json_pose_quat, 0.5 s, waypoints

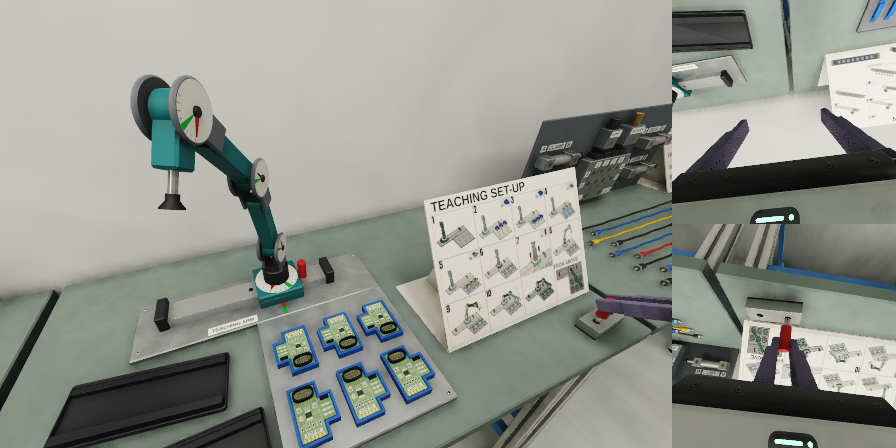R 394 -645 79, 76 9 -64, -12 99 0, 18. L 455 422 315, 71 9 -70, -12 99 0, 128. Base. Head -15 34. Camera 156 -23 525, 81 -21 -55, -26 -97 0
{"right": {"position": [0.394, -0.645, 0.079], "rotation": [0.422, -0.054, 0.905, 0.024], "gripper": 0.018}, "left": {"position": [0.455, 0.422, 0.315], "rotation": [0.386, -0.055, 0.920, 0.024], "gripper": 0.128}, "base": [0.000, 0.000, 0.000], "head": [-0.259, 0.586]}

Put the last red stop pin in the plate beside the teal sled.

{"right": {"position": [0.441, -0.501, 0.176], "rotation": [0.422, -0.030, 0.906, 0.015], "gripper": 0.000}}
